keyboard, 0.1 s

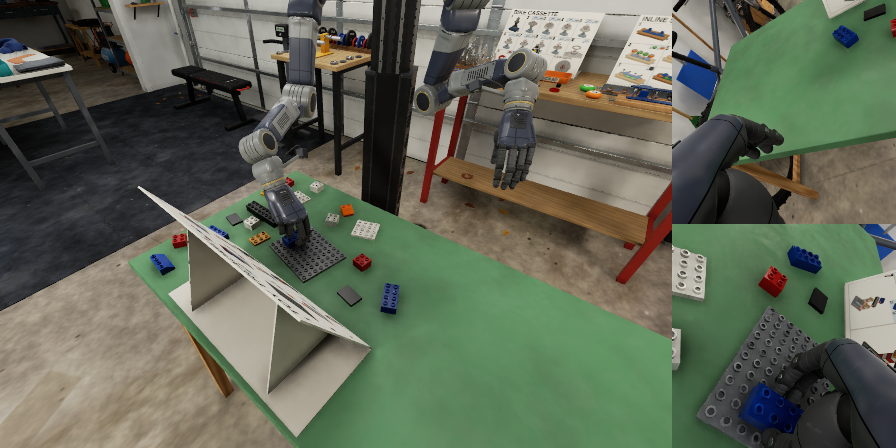R -114 537 613, -4 100 4, 62 5 -79, 25, tips 14 25 124, 23 66 125, 6 66 124, -10 43 56, -22 42 51. L 384 398 681, 0 100 0, 27 0 96, 96, tips 15 12 123, 21 -106 124, 4 -106 125, -13 -107 122, -28 -104 102. Base. Camera 563, -1 63 77, 100 2 0

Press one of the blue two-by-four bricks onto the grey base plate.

R> r7 s3 x14 thumb -2 -16 6 index 1 8 3 middle 0 7 3
